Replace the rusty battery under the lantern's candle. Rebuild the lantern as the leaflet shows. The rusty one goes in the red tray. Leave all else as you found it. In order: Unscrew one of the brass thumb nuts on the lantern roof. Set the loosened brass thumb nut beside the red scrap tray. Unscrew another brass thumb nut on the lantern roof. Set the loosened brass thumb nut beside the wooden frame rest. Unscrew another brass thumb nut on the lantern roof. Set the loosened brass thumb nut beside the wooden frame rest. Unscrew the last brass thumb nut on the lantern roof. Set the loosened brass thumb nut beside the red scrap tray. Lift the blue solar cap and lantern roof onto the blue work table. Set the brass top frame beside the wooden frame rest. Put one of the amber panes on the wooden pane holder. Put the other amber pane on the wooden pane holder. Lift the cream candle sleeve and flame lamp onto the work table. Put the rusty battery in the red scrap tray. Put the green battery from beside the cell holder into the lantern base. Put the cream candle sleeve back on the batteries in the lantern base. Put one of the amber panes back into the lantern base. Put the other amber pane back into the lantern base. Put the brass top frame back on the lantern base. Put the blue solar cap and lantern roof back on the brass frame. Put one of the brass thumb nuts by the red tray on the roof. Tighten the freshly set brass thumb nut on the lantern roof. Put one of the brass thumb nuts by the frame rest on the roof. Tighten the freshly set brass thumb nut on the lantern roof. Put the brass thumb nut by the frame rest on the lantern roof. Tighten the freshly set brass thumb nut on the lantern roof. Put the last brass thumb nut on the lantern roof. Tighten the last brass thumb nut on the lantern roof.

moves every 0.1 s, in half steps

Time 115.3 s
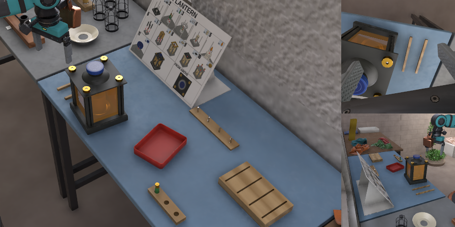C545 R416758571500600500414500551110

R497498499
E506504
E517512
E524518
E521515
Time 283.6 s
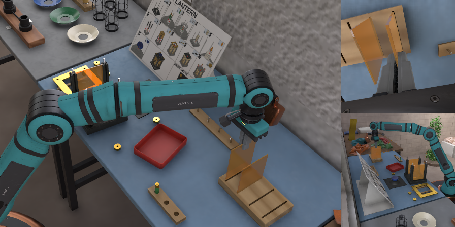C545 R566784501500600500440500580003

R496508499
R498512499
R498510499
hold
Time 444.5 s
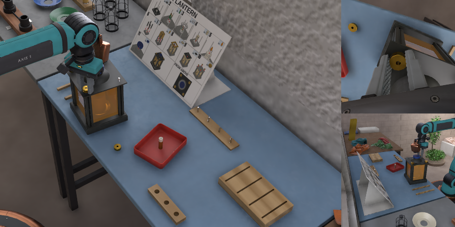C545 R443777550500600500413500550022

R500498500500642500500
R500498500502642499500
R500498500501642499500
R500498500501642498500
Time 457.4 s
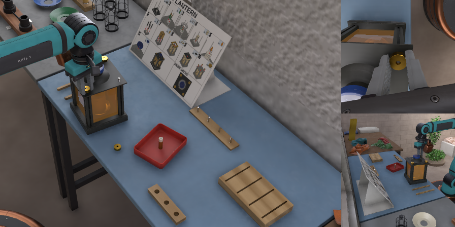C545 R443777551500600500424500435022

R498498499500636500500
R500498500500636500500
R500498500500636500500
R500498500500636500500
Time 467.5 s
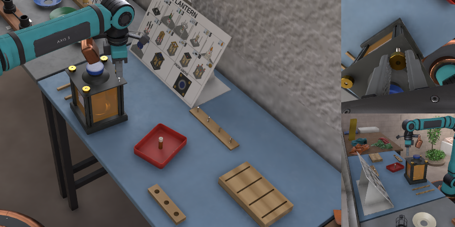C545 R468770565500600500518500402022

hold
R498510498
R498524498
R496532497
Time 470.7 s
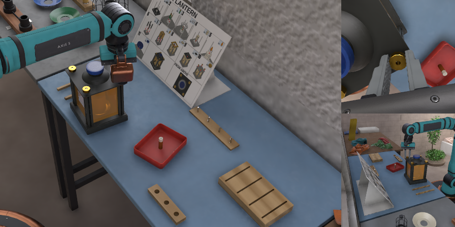C545 R468777565500600500599500510022

R498500500500636500500
R498500500500598500500
hold
hold
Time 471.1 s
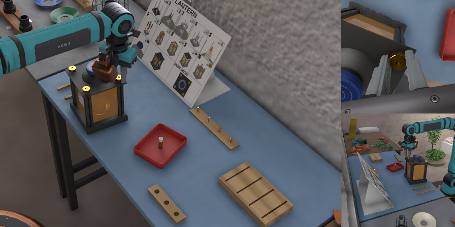C545 R468777565500600500591500459022

R499500498
hold
hold
R499500498500500500512
hold
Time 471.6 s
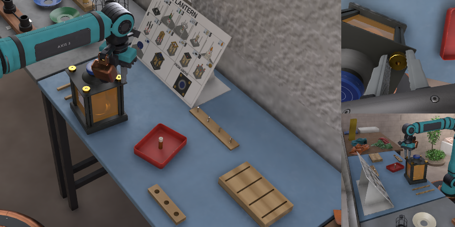C545 R468777565500600500591500458034

hold
hold
R497496499500476500500
R497498499500432500500
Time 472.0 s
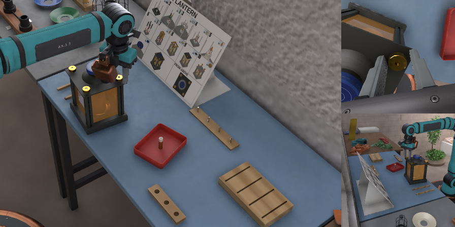C545 R468777565500600500592500460034

R497498499500392500500
R497498499500368500500
R498496500500360500500
R498496500500358500500
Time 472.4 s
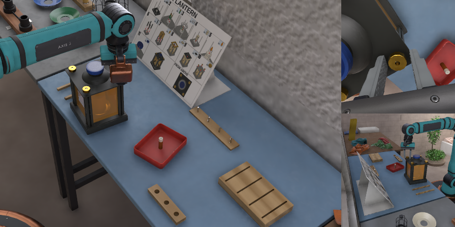C545 R468777565500600500597500526034

R498496499500358500500
R496496498500358500500
R497496498501358498500
R497498500502358499500
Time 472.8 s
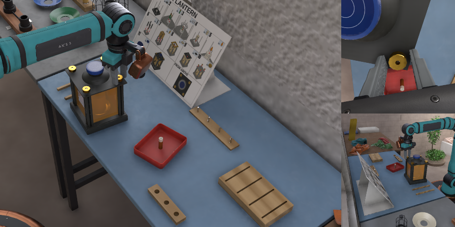C545 R468777565500600500547500588034

R497498499502358499500
R498498499500360500500
R498496498500360500500
R498496500500360500500
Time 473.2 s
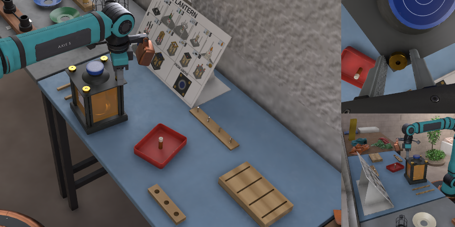C545 R468777565500600500468500595034

R498496499500358500500
R498498499500358500500
R499498499500358500500
R497498500500358500500
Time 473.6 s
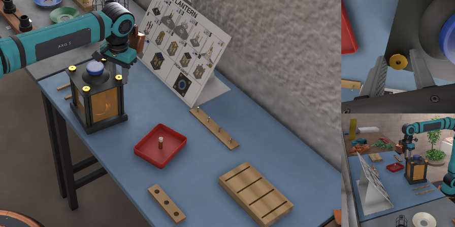C545 R468777565500600500409500542034

R497496499500358500500
R498496498500360500500
R498496498500360500500
R498496498500360502500
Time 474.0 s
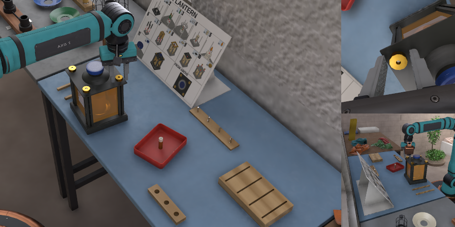C545 R468777565501600500407500462034

R498498499499358502500
R498498499500378500500
R497498500500422500500
R497496499500464500500
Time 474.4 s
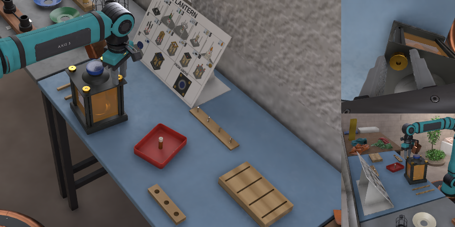C545 R468777565500600500454500411034

hold
hold
hold
R497498499500500500466
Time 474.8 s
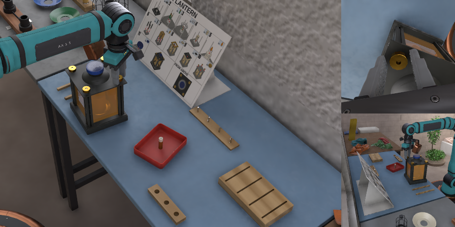C545 R468777565500600500458500409034

hold
hold
hold
R497498499500506500500
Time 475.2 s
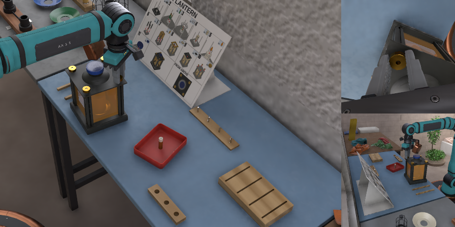C545 R468777565500600500458500409022

R497498499500542500500
R497498499500586500500
R497498499500620500500
R499498498500636500500
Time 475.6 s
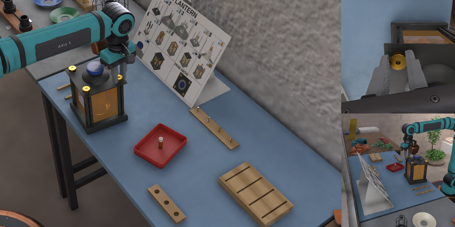C545 R468777565500600500421500438022

R499498499500640500500
R498498499501642498500
R498498499500640500500
R498498500500640500500
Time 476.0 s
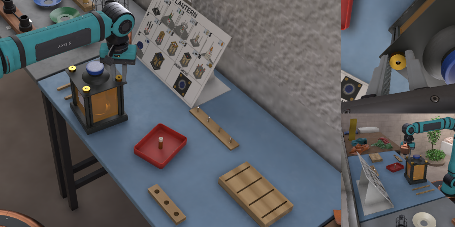C545 R468777565500600500401500515022

R498498500500642500500
R498498500500642500500
R500498500500642500500
R499498498500642500500
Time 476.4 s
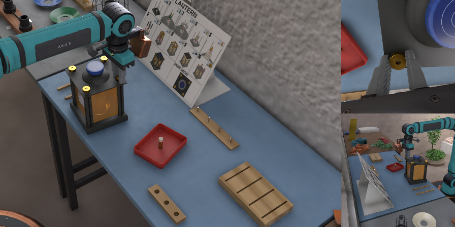C545 R468777565500600500443500582022

R498498499500642500500
R498498499500642500500
R498498499500640500500
R498498500500640500500
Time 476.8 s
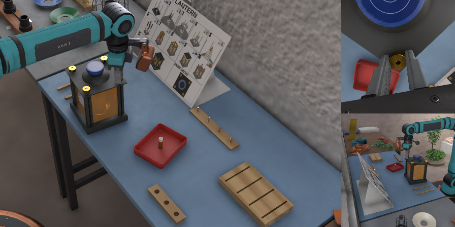C545 R468777565500600500521500598022

R500498498500642500500
R499498498500642500500
R499498498500642500500
R499498498500642500500
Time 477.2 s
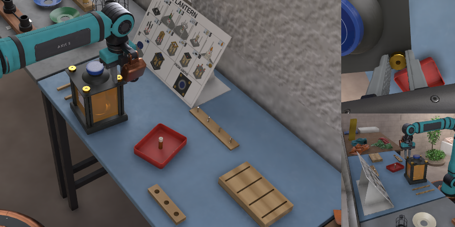C545 R468777565500600500585500552022

R498498499500642500500
R498498499500642500500
R498498500500638500500
R498498498500604500500
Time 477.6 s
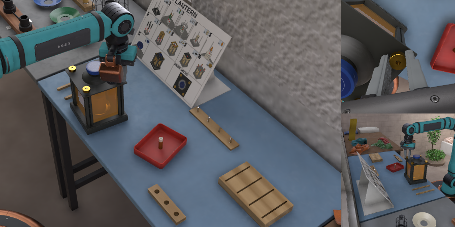C545 R468777565500600500597500474022

R498498498500560500500
hold
hold
hold
hold
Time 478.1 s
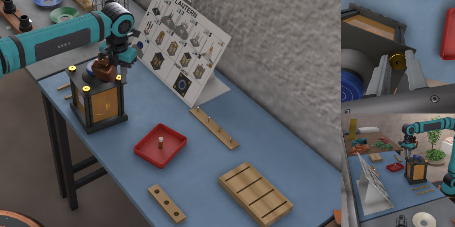C545 R468777565500600500591500458022

R499498498500500500512
hold
hold
hold
R497498499500484500500
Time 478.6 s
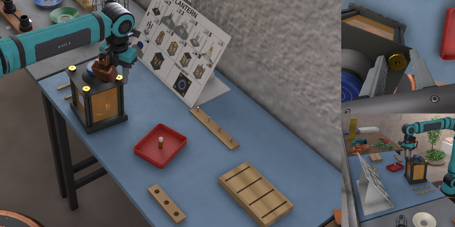C545 R468777565500600500591500458034

R497498499500442500500
R497498499500400500500
R497498499500370500500
R498496500500360500500
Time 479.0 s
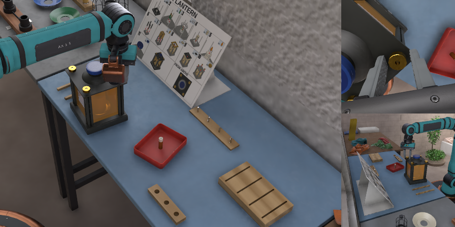C545 R468777565500600500600500502034

R498496500500358500500
R498496500500358500500
R496498498500358500500
R497498498501360498500
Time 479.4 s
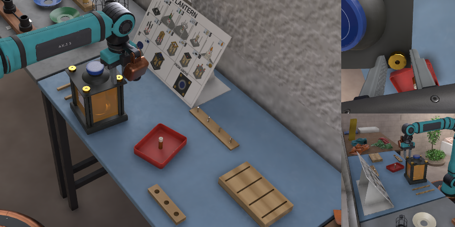C545 R468777565500600500567500574034

R497498500501360499500
R497498499502360499500
R497498499500358500500
R498498498500358500500
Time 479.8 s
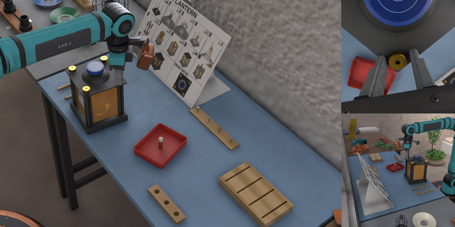C545 R468777565500600500492500600034

R498496498500358500500
R498496499500358500500
R498498499501358498500
R498498499501358498500
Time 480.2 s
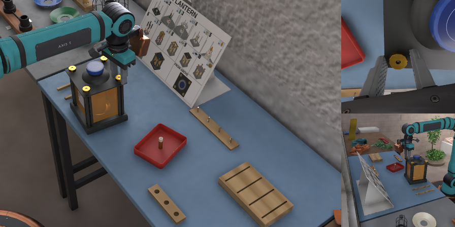C545 R468777565500600500422500562034

R499498498500360500500
R497496499500360500500
R498498499500360500500
R498498498500358500500
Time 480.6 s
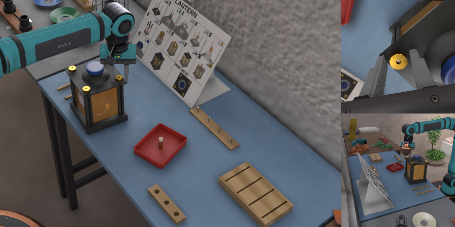C545 R468777565500600500401500486034

R498498498500358500500
R498498499499358502500
R497498501499372502500
R497498500500412500500
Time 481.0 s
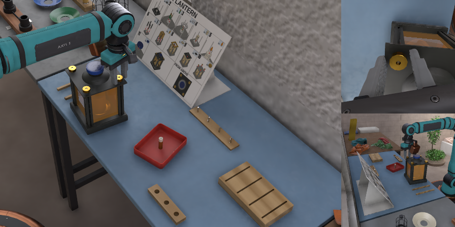C545 R468777565500600500442500419034

hold
hold
hold
hold
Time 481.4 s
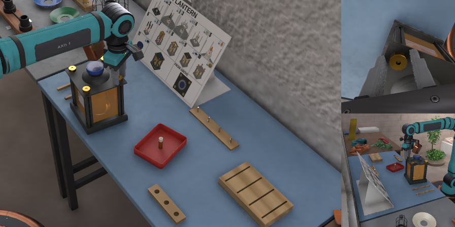C545 R468777565500600500458500409034

R497496499500500500466
hold
hold
hold
R497496499500502500500
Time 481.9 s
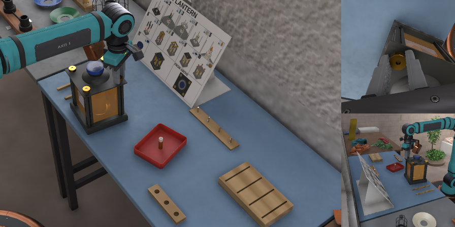C545 R468777565500600500459500409022

R497496499500534500500
R497496499500578500500
R497496499500616500500
R497496499500634500500
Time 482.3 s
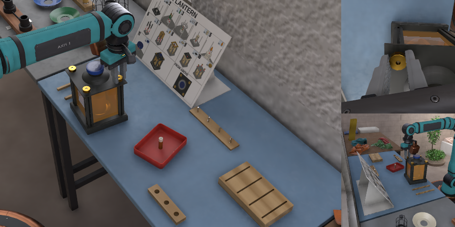C545 R468777565500600500424500435022

R499496499500638500500
R498496499500640500500
R498496499500642500500
R498498500500642500500
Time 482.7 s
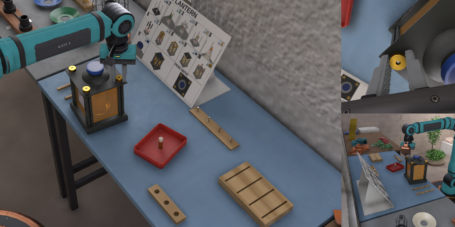C545 R468777565500600500401500511022

R498498500500642500500
R498496500500642500500
R497496499500642500500
R499496498500642500500
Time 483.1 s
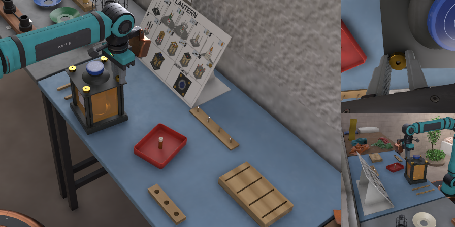C545 R468777565500600500440500580022

R499496499500640500500
R498498499500640500500
R498498499500642500500
R498496500500642500500
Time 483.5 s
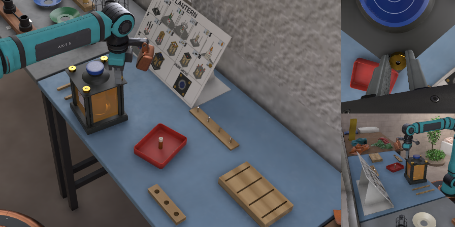C545 R468777565500600500517500599022

R498496498500642500500
R499496498500642500500
R499496498500642500500
R499496498500642500500
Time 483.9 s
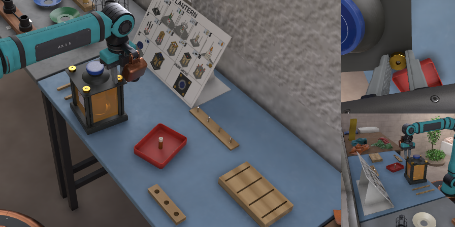C545 R468777565500600500583500555022

R498498499500640500500
R498498499500640500500
R498498499500640500500
R498498498500614500500
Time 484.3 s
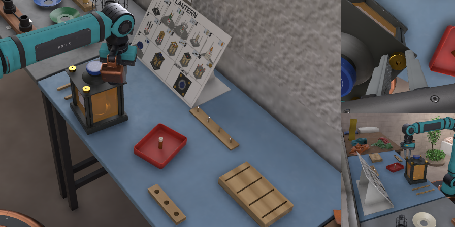C545 R468777565500600500598500478022

R498498498500570500500
hold
hold
hold
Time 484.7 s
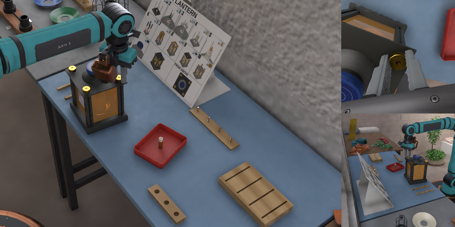C545 R468777565500600500591500458022

hold
R499496498500500500512
hold
hold
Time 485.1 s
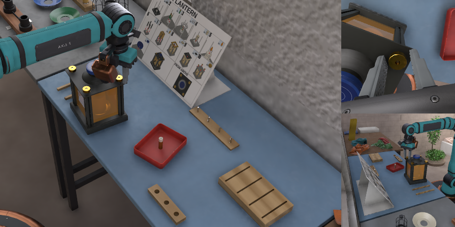C545 R468777565500600500591500458034

R497498499
R497498499500490500500
R497498499500450500500
R497498499500408500500
R497498499500374500500
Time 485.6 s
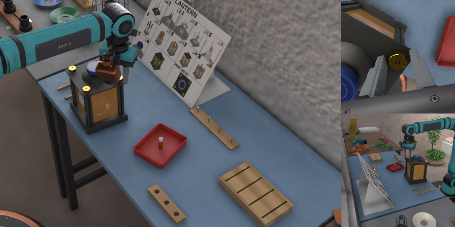C545 R468777565500600500598500479034

R498498498500362500500
R498498500500360498500
R498498500500360498500
R496498498501358498500
